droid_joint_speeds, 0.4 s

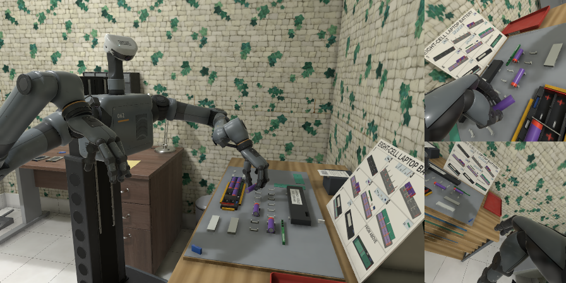R joints -13 66 50 119 -102 96 -172, 399 -404 237, 0 -1 -100, 100 -1 0, 96, tips 17 -13 122, 29 106 123, 6 107 125, -18 107 121. L joints 61 55 -65 111 47 -68 60, 616 89 71, -3 1 -100, -98 21 3, 13, tips 16 -32 123, 25 -61 125, 6 -62 124, -13 -41 59. Torso joints 601. Base. Camera 922 -881 461, -43 87 -22, 89 45 2

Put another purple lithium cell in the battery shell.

[0.00, 0.00, 0.00, 0.00, 0.00, 0.00, 0.00, 0.00, 0.000, 0.000, 0.000, 0.000, 0.000, 0.000, 0.000, 0.000, 0.000, 0.000, 0.000, 0.000, 0.07, 0.16, 0.09, -0.06, 1.04, 0.45, -1.75, 1.00, 0.002, -0.010, -0.005, 0.000, 0.006, -0.003, 0.000, 0.004, -0.004, 0.000, -0.003, -0.002, 0.001, 0.000, 0.000, 0.000]
